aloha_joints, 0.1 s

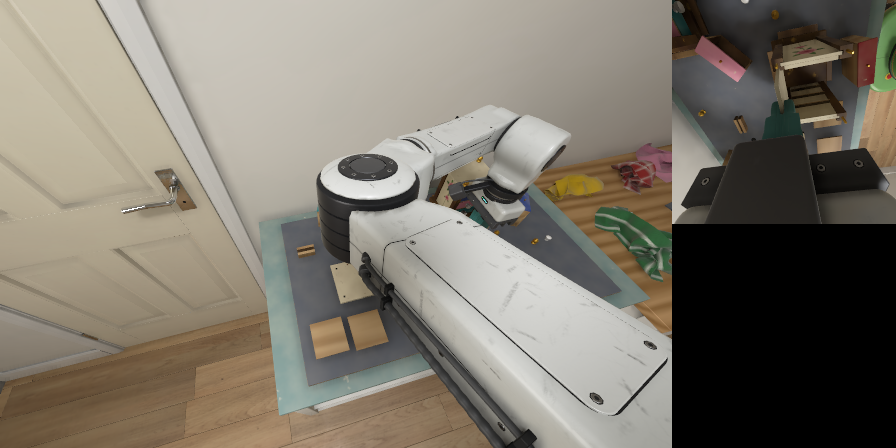R joints -22 76 97 89 -76 -83 21, 768 -213 200, -1 0 -100, -100 0 1, 3. Torso joints 598. Base. Camera 514 176 681, 58 -15 -80, -26 -97 0
[-0.385, 1.328, 1.697, 1.551, -1.333, -1.445, 0.374, 0.03, 0.598, 0.000, 0.000, 0.000]

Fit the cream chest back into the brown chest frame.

[-0.377, 1.274, 1.736, 1.504, -1.284, -1.396, 0.394, 0.00, 0.598, 0.000, 0.000, 0.000]
